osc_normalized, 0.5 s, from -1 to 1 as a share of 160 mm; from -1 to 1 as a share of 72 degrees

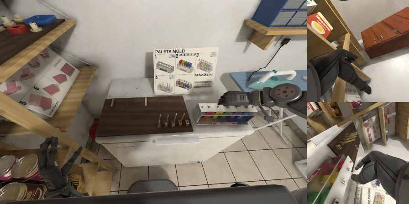R 445 -359 161, 48 4 -88, 14 98 12, 7, tips 13 25 104, 13 53 105, 5 37 62, -8 34 56, -18 33 49. L 262 269 215, 99 -15 6, 1 -30 -95, 81, tips 13 10 103, 18 -89 104, 3 -90 105, -11 -90 102, -24 -88 86. Base. Head -3 50. Camera 127 -5 587, 64 -3 -77, -5 -100 0

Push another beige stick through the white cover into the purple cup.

[-0.077, 0.709, -0.023, 0.001, 0.000, 0.013, 0.83, 0.000, 0.000, 0.000, 0.000, 0.000, 0.000, 0.000, 0.000, 0.000, 0.000, 0.000, 0.000, 0.000, 0.000, 0.000, 0.000, 0.000, 0.000, 0.000, 0.000, 0.000, -1.00, 0.000, 0.000, 0.000, 0.000, 0.000, 0.000, 0.000, 0.000, 0.000, 0.000, 0.000, 0.000, 0.000, 0.000, 0.000, 0.000, 0.000, 0.000, 0.000, 0.000]
